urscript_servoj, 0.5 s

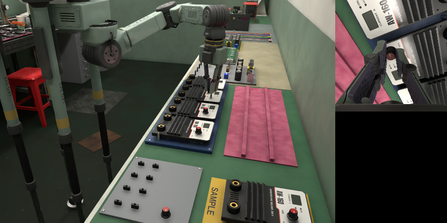R joints -65 105 77 118 71 94 -122, 636 23 890, 0 -1 -100, -92 39 0, 14. Torso joints 580. Base. Camera 735 -927 1264, -24 86 -45, 96 26 0
servoj([-1.1320, 1.8283, 1.3433, 2.0508, 1.2333, 1.6426, -2.1324])
rq_move(225)
set_torso([0.580])
set_base([0.000, 0.000, 0.0000])

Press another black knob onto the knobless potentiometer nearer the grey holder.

servoj([-1.1749, 1.8127, 1.3694, 2.0504, 1.2609, 1.6345, -2.1112])
rq_move(237)
